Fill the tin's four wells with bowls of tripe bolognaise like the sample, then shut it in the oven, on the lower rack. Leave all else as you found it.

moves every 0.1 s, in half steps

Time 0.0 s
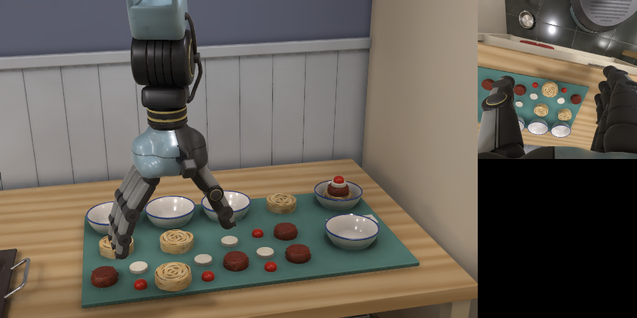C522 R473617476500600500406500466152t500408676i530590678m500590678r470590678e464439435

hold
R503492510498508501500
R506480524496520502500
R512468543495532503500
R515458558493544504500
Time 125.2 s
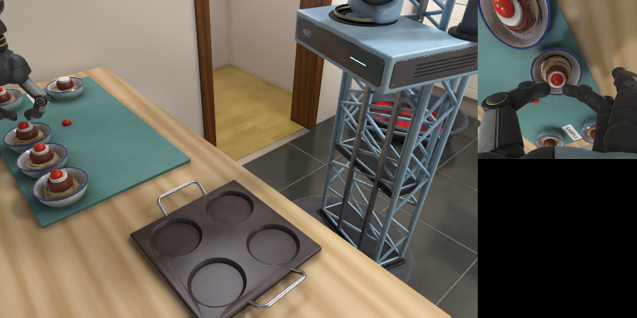C536 R362623465500600500400500492020t500476658i530603672m500519660r470603672e461495468

R542470574t500493500i500515491m500508500r500516489
R552490596t500496500i500515489m500507500r500516489
R552500594t500498500r500511491
R546504580i500505496r500507495
R534504560i500504497
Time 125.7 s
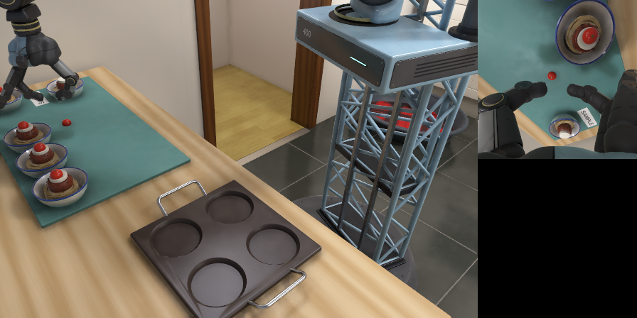C536 R373621485500600500400500492032t500471658i530617664m500527660r470622659e466483478

R518502534r500503498
Ri500505496
R500500500i500505496
hold
hold
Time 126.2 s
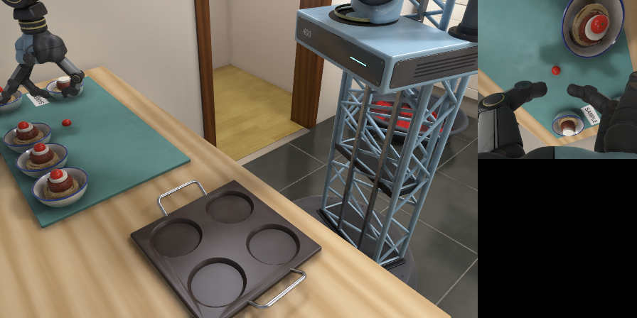C536 R375621489500600500400500492033t500471658i530624658m500527660r470625657e466481481

R502530502
R502562502
R502592502
R500594502
R504580502
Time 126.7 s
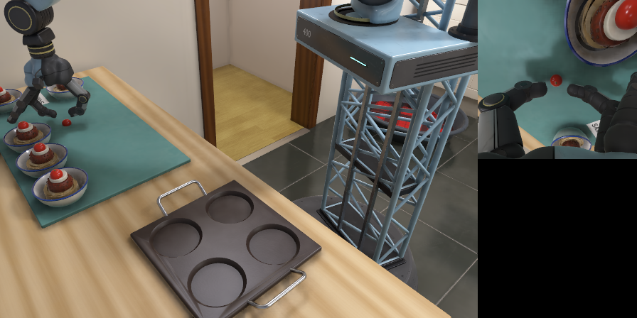C536 R376639490501600500400501492033t500471658i530625657m500527660r470625657e461491481

R502556502
R502528502
hold
Rm500501501
hold
Rm500501502
Rt500503501m500498501
R502502500t500504501m500496501
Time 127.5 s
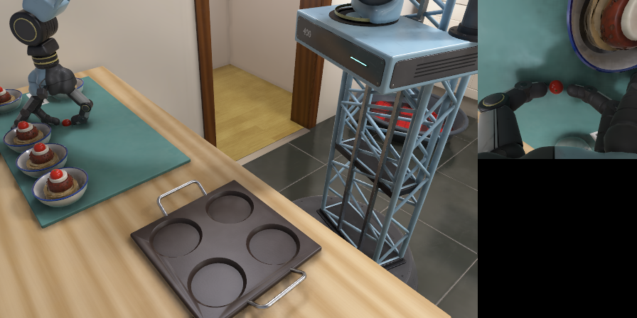C536 R376643490500600500400500492031t500471657i530625657m500526659r470625657e459495481

Rt500504501
R500502500t500504501m500496501
Rt500503500m500496500
Rt500503500m500496500
Rt500503500m500496500
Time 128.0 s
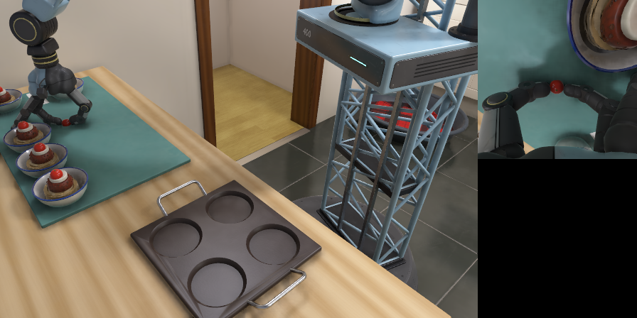C536 R376643490500600500400500492019t500477658i530625657m500520659r470625657e459495481

Rt500503500m500496500
Rt500499500m500499500
Rt500501499i500497503m500497499r500498502
R502494502i500493506m500497498r500494505
R502480502t500502499i500493506m500496499r500492507
R498454506t500503499i500493506r500492506
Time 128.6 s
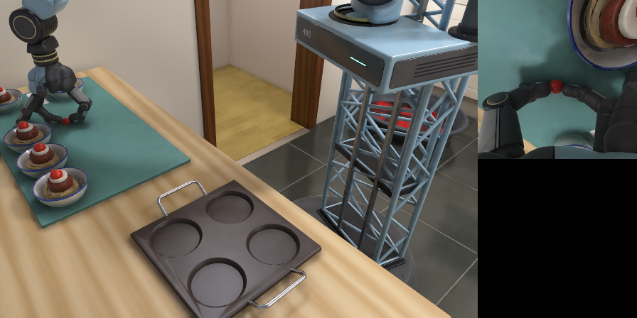C536 R376641490500600500400500492017t500477657i530618662m500518659r470619662e460494482

R496426508i500493505r500493506
R494404518r500495504
R492392530i500496503m500496498r500494504
R482404556i500495503r500498501
R470436588
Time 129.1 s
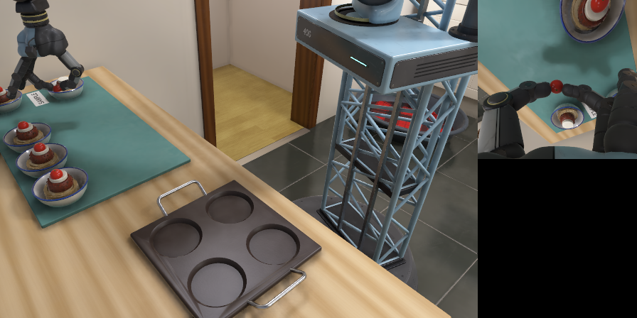C536 R374620496500600500400500492017t500478658i530611668m500518660r470610669e466481485

R462470612i500497502r500497501
R458492624i500496502r500495503
R460498620r500494503
R462502616r500495503
R466506602500500502500i500498501
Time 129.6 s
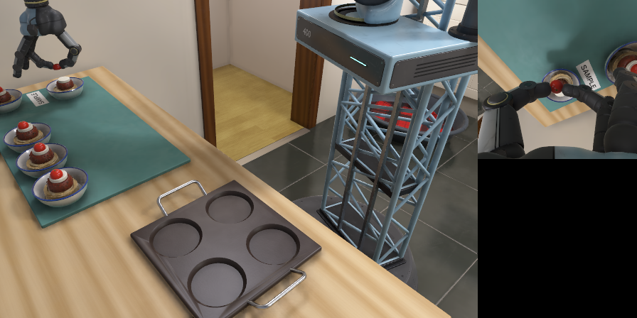C536 R363616528501600500400501492017t500478658i530604672m500518660r470604672e462490501

R474508582
R484506552
R492502524
hold
hold
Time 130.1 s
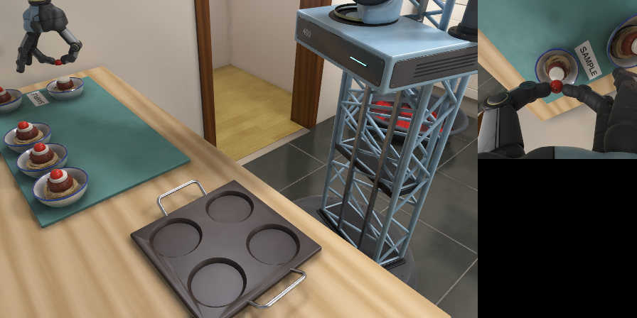C536 R360617537500600500400500492017t500478658i530603672m500518660r470603672e460497508

R500498498
hold
hold
R500530498
R498558498
R498570498
